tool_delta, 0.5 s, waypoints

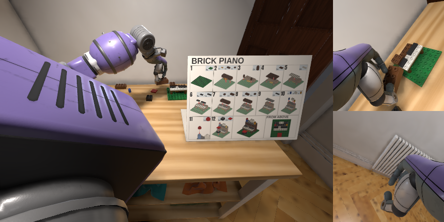R 527 65 -347, 1 100 0, 98 -1 -18, 7, tips 17 31 107, 18 63 108, 6 44 74, -10 40 66. L -27 285 583, 0 100 -1, -42 -1 -91, 16, tips 17 -25 107, 17 -67 108, 6 -45 63, -10 -43 56. Base. Head 60 40. Camera 391, 0 64 76, 100 0 0

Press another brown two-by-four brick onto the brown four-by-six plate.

R500500500500500500499t500501500i500500500m500500500r500500500 L556402520501500527484t500494498i501507497m500500500r500500500 B500500500
